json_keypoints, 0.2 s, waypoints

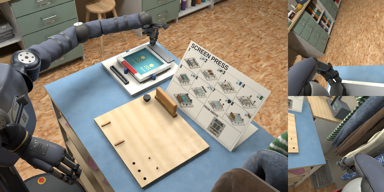R 361 -201 1199, 0 0 -100, 100 0 0, 96, tips 15 -12 123, 21 106 124, 4 106 125, -13 107 122, -28 104 102. L 506 760 948, 0 0 -100, -17 -98 0, 28, tips 16 -26 124, 24 -69 125, 6 -70 125, -10 -40 62, -21 -39 56. Base. Camera 659 -585 1933, -10 68 -72, 99 15 0
{"right": {"points": [361.2, -201.0, 1319.4, 303.1, -200.9, 1199.5, 419.1, -200.9, 1199.4], "thumb": [14.9, -12.1, 123.1], "index": [21.1, 105.7, 124.2], "middle": [3.9, 106.3, 125.3], "ring": [-12.5, 106.7, 121.6], "little": [-28.1, 104.4, 102.2]}, "left": {"points": [506.0, 759.5, 1067.7, 501.4, 735.8, 947.7, 509.8, 783.4, 947.7], "thumb": [16.2, -26.0, 123.6], "index": [23.8, -68.7, 124.7], "middle": [6.2, -70.0, 124.6], "ring": [-9.8, -39.8, 62.2], "little": [-20.7, -39.2, 56.4]}, "base": [0.0, 0.0, 0.000]}

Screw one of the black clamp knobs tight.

{"right": {"points": [361.8, -200.6, 1319.3, 303.8, -200.6, 1199.3, 419.8, -200.6, 1199.3], "thumb": [14.9, -12.0, 123.1]}, "left": {"points": [505.1, 760.6, 1068.4, 496.6, 746.7, 948.4, 514.8, 774.8, 948.5], "thumb": [15.7, -40.4, 119.8], "index": [23.3, -61.0, 122.9], "middle": [6.2, -62.2, 122.7], "ring": [-9.8, -39.8, 59.2], "little": [-20.3, -39.9, 55.0]}}
